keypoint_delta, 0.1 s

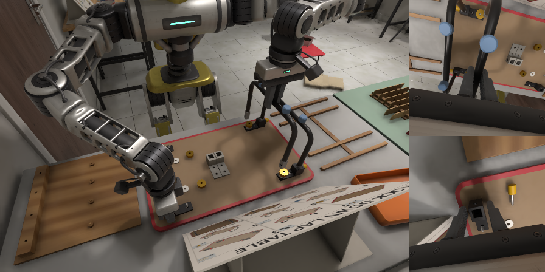R -104 554 265, 0 100 0, -35 0 94, 38. L 175 374 482, 0 100 0, -95 0 -32, 13. Base. Camera 591, -1 72 69, 100 2 0

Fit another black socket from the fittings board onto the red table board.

R500498500500500500500500500 L500499500512501504488501496
